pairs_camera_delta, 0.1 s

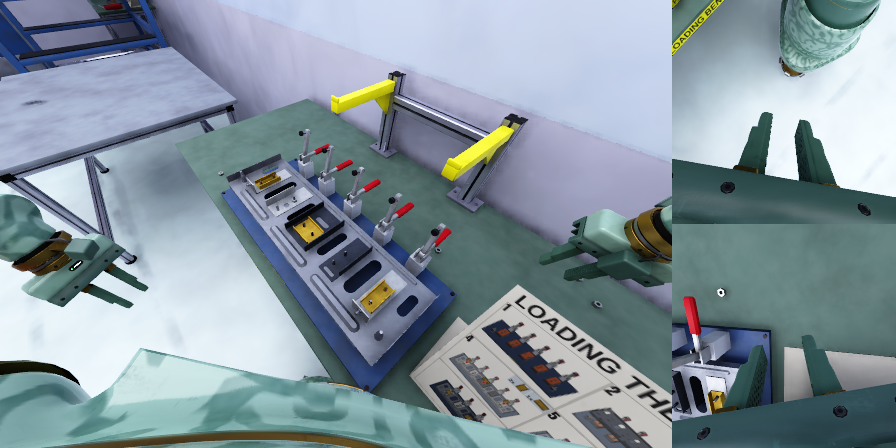R 408 77 407, -9 45 89, 79 58 -22, 36. L -398 137 437, 34 67 66, -34 74 -58, 24. Base. Head 10 52. Camera 588, 0 -62 -79

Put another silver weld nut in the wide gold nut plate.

R: position x=-18 y=-1 z=+47 rotation rx=+8.5 ry=-8.5 rz=-12.4 | L: position x=+0 y=+0 z=+0 | base forward=+0 left=+0 turn_left=+0.0
